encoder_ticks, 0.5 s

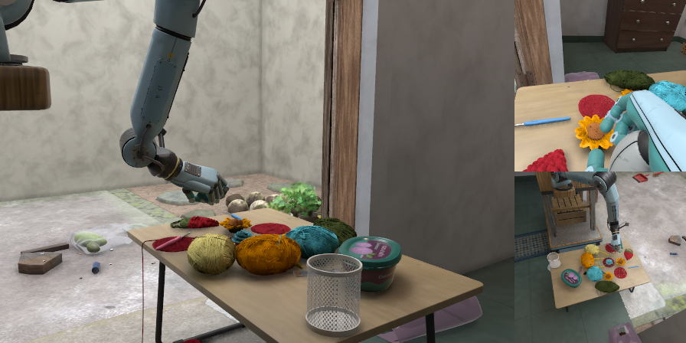R joints -25 71 23 113 45 -71 24, 771 278 83, 42 36 -83, 80 -58 15, 12, tips 18 28 106, 17 67 108, 7 43 74, -10 40 66, -21 39 60. Torso joints 358. Camera 236 -737 349, 55 82 -17, 83 -55 0
1765,2855,2308,3330,2559,1242,2320,12,18,28,106,17,67,108,7,43,74,-10,40,66,-21,39,60,358

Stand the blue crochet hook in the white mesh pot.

1851,2881,2263,3126,2276,1601,2189,13,18,27,106,17,67,107,7,43,74,-10,41,66,-21,39,59,358
